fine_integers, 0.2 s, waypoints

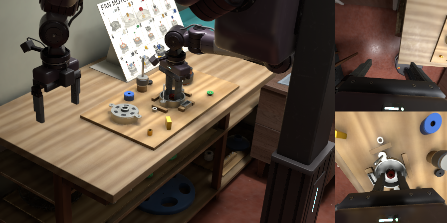R 437 -206 44, -1 -1 -100, 96 -27 0, 33. L 401 369 251, 0 0 -100, 0 -100 0, 110. Base. Camera -479 1218 953, 47 -72 -50, -82 -57 6
43720,-20610,4352,24982,19029,-115,3349,40128,36937,25114,31402,9,-41,11000,0,0,0

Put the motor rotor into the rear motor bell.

43665,-20630,5424,24986,19037,-93,3349,40120,36936,25112,31399,9,-34,11000,-4,0,3
